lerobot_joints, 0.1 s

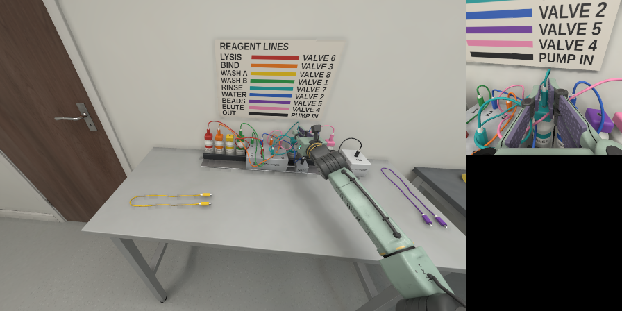R joints 77 77 -79 99 47 -20 -151, 925 -201 1012, 98 18 -8, 18 -98 2, 13. Torso joints 618. Base. Head 6 36. Camera 243 9 1364, 81 8 -58, 10 -100 0
{"j1.pos": 76.6, "j2.pos": 76.7, "j3.pos": -79.2, "j4.pos": 99.3, "j5.pos": 47.5, "j6.pos": -19.5, "j7.pos": -151.1, "grip.pos": 11, "t1.pos": 617.9, "forward.pos": 0.0, "left.pos": 0.0, "turn_left.pos": 0.0, "pan.pos": 5.7, "tilt.pos": 35.6}

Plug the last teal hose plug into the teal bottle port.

{"j1.pos": 76.8, "j2.pos": 77.2, "j3.pos": -80.8, "j4.pos": 99.1, "j5.pos": 45.9, "j6.pos": -18.4, "j7.pos": -149.0, "grip.pos": 0, "t1.pos": 617.4, "forward.pos": 0.1, "left.pos": -0.2, "turn_left.pos": 0.0, "pan.pos": 5.7, "tilt.pos": 35.7}
